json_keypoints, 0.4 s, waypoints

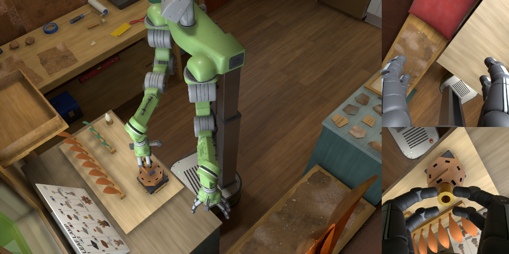R 384 184 221, 0 0 -100, 38 92 0, 21, tips 18 -18 131, 18 19 131, -18 19 130, -18 -19 131. L 237 536 189, 8 19 -98, 77 -64 -5, 126, tips 18 74 147, 18 -74 147, -18 -74 147, -18 74 147. Base. Camera 502 1039 1540, -23 -56 -80, -88 46 -6
{"right": {"points": [384.0, 183.9, 341.0, 376.0, 164.7, 221.1, 391.7, 202.7, 221.0], "thumb": [18.3, -18.3, 131.1], "index": [18.4, 18.8, 130.7], "middle": [-18.4, 18.9, 130.2], "ring": [-18.4, -18.8, 130.7]}, "left": {"points": [226.6, 513.3, 306.4, 292.8, 488.8, 184.9, 180.8, 582.3, 192.9], "thumb": [18.4, 74.0, 146.6], "index": [18.4, -74.1, 146.5], "middle": [-18.4, -74.1, 146.5], "ring": [-18.4, 74.1, 146.5]}, "base": [0.0, 0.0, 0.000]}

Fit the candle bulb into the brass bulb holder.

{"right": {"points": [431.6, 93.2, 348.0, 432.8, 66.7, 227.9, 430.7, 120.5, 228.1], "thumb": [18.3, -25.3, 130.1], "index": [18.4, 24.8, 130.7], "middle": [-18.4, 24.7, 130.3], "ring": [-18.4, -24.8, 130.7]}, "left": {"points": [226.2, 513.1, 306.4, 292.4, 488.4, 185.0, 180.4, 581.9, 192.8]}, "base": [0.1, 0.0, 0.000]}
